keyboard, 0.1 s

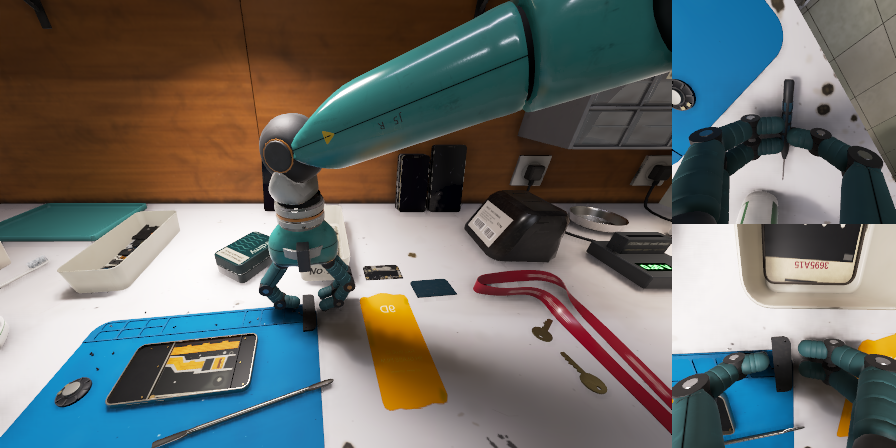R -40 292 277, 2 100 0, 99 -2 13, 27, tips 0 -23 130, 12 21 130, -12 22 131. L -376 291 95, 1 100 2, -64 2 -77, 2, tips 0 12 130, 12 -8 131, -12 -8 131. Base. Head -1 29. Camera 1047, 0 48 88, 100 0 0

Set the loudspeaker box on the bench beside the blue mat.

R> x11 L> x2
